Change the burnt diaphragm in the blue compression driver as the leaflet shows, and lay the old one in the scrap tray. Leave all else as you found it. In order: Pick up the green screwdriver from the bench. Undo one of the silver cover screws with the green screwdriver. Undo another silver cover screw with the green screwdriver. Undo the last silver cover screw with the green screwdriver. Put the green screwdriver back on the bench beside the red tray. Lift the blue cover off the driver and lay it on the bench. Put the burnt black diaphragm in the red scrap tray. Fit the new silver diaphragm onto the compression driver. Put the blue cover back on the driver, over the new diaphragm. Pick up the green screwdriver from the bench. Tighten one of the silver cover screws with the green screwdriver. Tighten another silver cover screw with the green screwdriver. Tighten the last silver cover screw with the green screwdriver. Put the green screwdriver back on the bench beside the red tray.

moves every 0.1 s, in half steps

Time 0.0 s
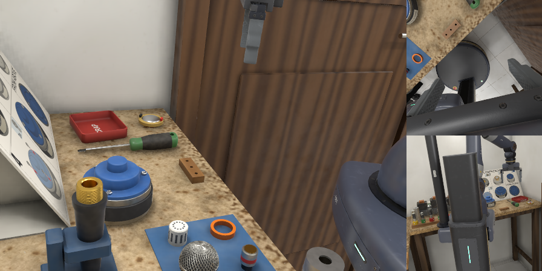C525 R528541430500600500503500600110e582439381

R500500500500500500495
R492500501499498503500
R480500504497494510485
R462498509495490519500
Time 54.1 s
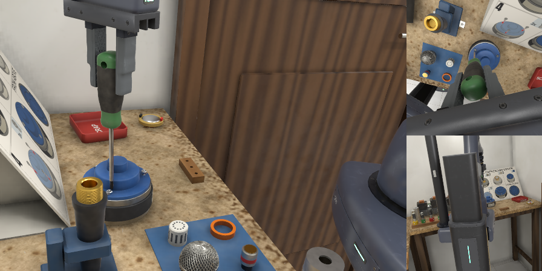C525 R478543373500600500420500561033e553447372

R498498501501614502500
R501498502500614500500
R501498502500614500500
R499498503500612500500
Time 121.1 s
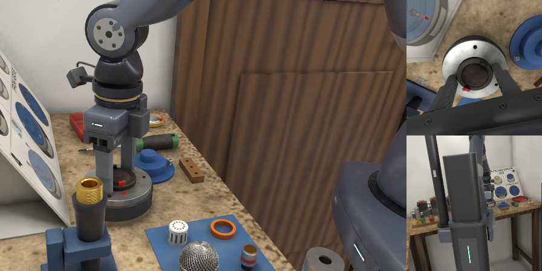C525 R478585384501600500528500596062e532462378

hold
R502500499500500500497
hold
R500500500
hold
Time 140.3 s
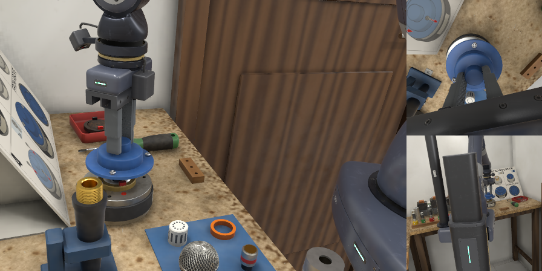C525 R479572385500600500529500596029e540455378

R497520488
R499514498
R500506500
hold
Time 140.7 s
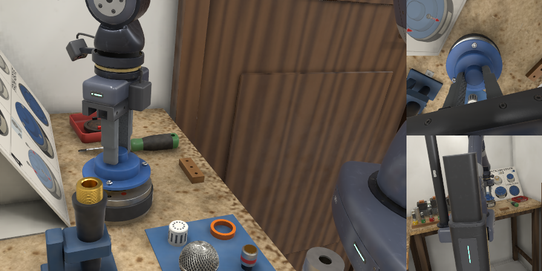C525 R478575384500600500529500596029e538457378

hold
R503498501
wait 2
R501500502
hold
R501504502
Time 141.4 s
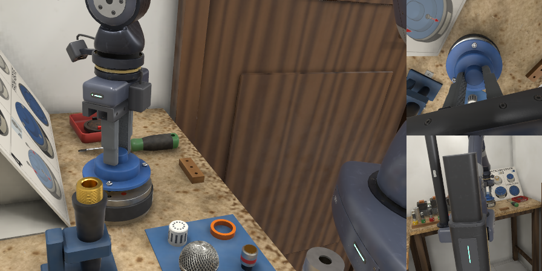C525 R478575385500600500529500596029e538457378

R503506501
R503504501
R503502501
hold
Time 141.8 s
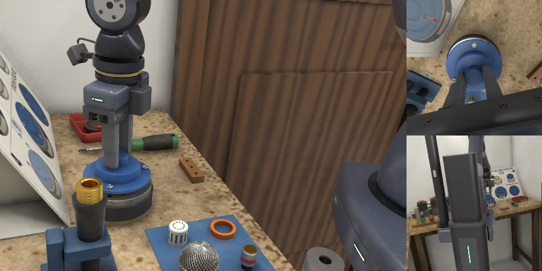C525 R479577385500600500529500596029e537457378

hold
hold
R500498500500500500508
hold
R500500500
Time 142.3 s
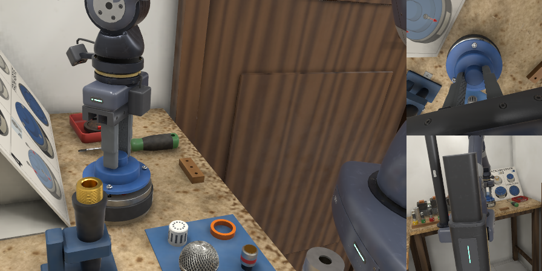C525 R478577385501600500529500596029e537458378

R500502500
R500502500
R502502499
hold
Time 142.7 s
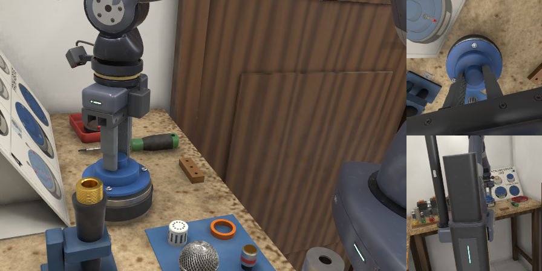C525 R478577384501600500529500596030e536458378

R503500501
hold
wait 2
R500506500
R500512500501500502513
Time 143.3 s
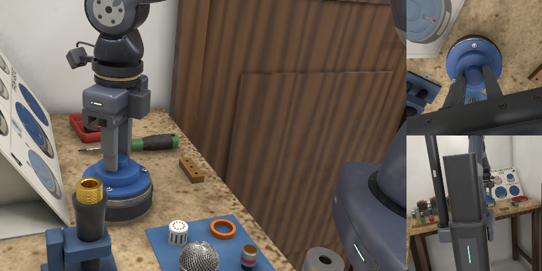C525 R478578385501600500529500596030e536458378

R503508501
R503502501
hold
hold
hold
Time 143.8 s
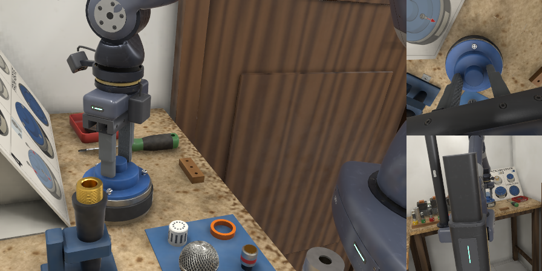C525 R478579385500600500529500596043e535459378

R502488499
R503478501
R503470507499498503500
R506470519498494505500
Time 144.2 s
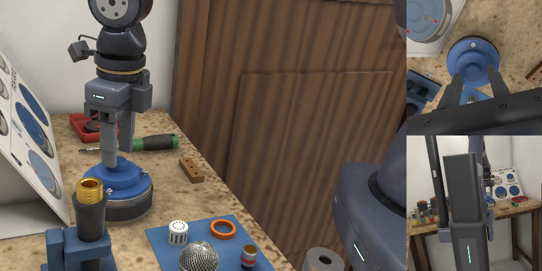C525 R478575386498600500528501596043e538457378

R514480551494484517500
R521492580492472529500
R528496597492466533500
R529496598493466535503
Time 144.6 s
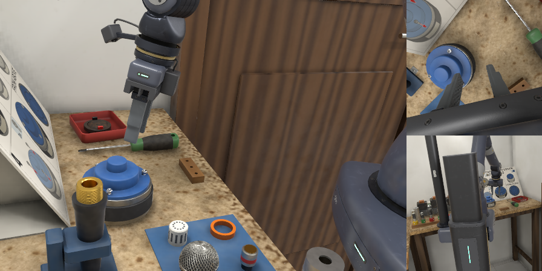C525 R483573403478597491506510599043e546452387

R525496595497468536500
R526496591500470537500
R526498591502470538500
R524500594502470538500
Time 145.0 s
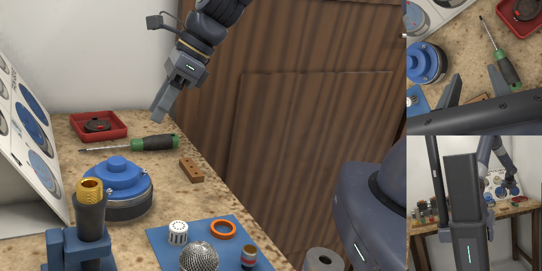C525 R488572424455588483481509598046e553453401

R523516585503472535500
R522536582505476535500
R515550554505484524500
R509554527505492513500
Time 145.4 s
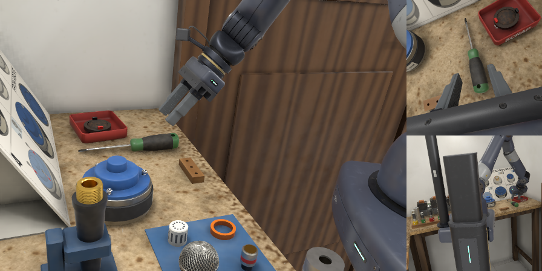C525 R492581439440577477466501594046e554461419

R502540506
R500522500
R499510498
hold
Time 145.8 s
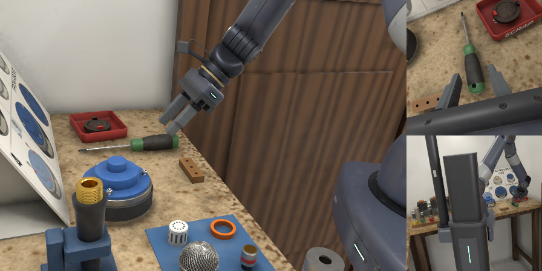C525 R492586439440577478465500594046e552466422

R502498499
hold
hold
R501506497
R500514494500502500500
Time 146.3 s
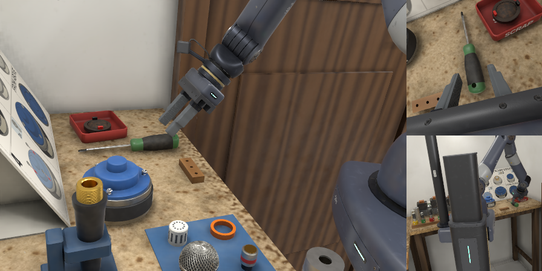C525 R492586439440577478465500594046e552466423

R500526494500504500500
R500536496
R501532497
R501524497
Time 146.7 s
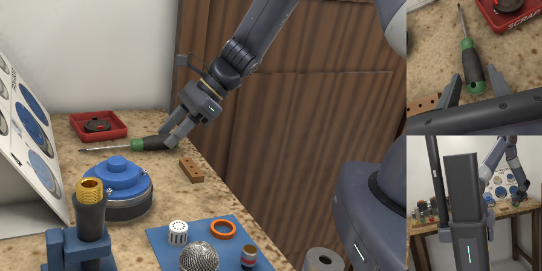C525 R492593439439577479467500594046e549470425

R500514500
R500508500500500500460
R500502500500500500460
R502500499500500500460
